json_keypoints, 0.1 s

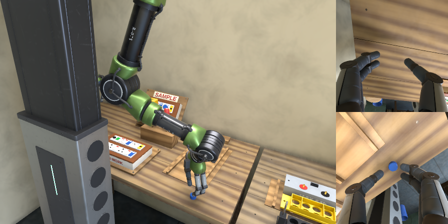R 149 -324 47, 0 0 -100, -59 -81 0, 36, tips 0 -27 146, 12 26 146, -12 26 146. L 471 470 123, 0 0 -100, 9 -100 0, 54, tips 0 36 146, 12 -34 147, -12 -35 147. Base. Camera -527 -574 676, 80 44 -41, 49 -87 3
{"right": {"points": [149.7, -324.1, 167.5, 165.7, -301.5, 47.4, 132.8, -346.8, 47.5], "thumb": [0.0, -27.2, 145.5], "index": [11.5, 25.8, 146.4], "middle": [-11.5, 25.9, 146.4]}, "left": {"points": [470.8, 470.2, 243.3, 474.0, 433.5, 123.3, 467.5, 506.9, 123.3], "thumb": [0.0, 36.2, 145.7], "index": [11.5, -34.2, 146.6], "middle": [-11.5, -35.0, 147.0]}, "base": [0.0, 0.0, 0.000]}

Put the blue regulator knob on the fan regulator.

{"right": {"points": [149.8, -324.2, 165.0, 165.8, -301.6, 45.0, 132.9, -346.6, 45.1], "thumb": [0.0, -26.8, 145.2], "index": [11.5, 25.5, 146.3], "middle": [-11.5, 25.7, 146.4]}, "left": {"points": [471.1, 470.2, 243.2, 474.3, 433.6, 123.2, 467.7, 506.8, 123.2], "thumb": [0.0, 36.4, 145.6], "index": [11.5, -33.8, 146.8], "middle": [-11.5, -35.1, 146.9]}, "base": [0.2, 0.1, 0.000]}
